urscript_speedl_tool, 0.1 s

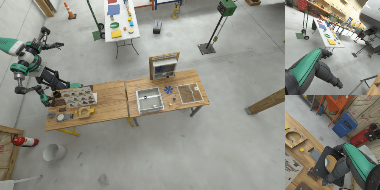R -1275 1428 659, 0 100 0, 32 1 -95, 96, tips 14 -17 121, 21 108 123, 4 108 125, -12 108 121, -28 102 103. L -1259 1274 1460, 89 46 -6, -2 -10 -99, 96, tips 15 12 123, 21 -106 124, 4 -106 125, -13 -107 122, -28 -104 102. Base. Camera 1757, -6 89 45, 100 7 0

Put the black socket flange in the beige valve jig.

speedl(in_tool([0.000, 0.000, 0.000, 0.00, 0.00, 0.00]), a=5) # right
rq_move(2) # right
set_thumb([0.000, 0.000, 0.000]) # right
set_index([0.000, 0.000, 0.000]) # right
set_middle([0.000, 0.000, 0.000]) # right
set_ring([0.000, 0.000, 0.000]) # right
set_little([0.000, 0.000, 0.000]) # right
speedl(in_tool([0.000, 0.000, 0.000, 0.00, 0.00, 0.00]), a=5) # left
rq_move(0) # left
set_thumb([0.000, 0.000, 0.000]) # left
set_index([0.000, 0.000, 0.000]) # left
set_middle([0.000, 0.000, 0.000]) # left
set_ring([0.000, 0.000, 0.000]) # left
set_little([0.000, 0.000, 0.000]) # left
set_base([0.173, 0.058, -0.07])
